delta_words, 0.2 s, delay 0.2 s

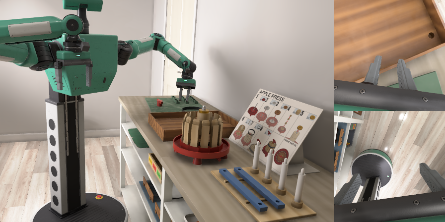R -323 208 1101, 0 100 0, -64 0 -77, 110. L 116 389 1765, -13 86 -49, -97 0 26, 30. Base. Camera 530, 1 26 97, 100 -5 0

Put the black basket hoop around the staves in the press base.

R right 0 L right 4 down 18 away 120 tipnear 8 ccw 3 tipleft 2 B500500500
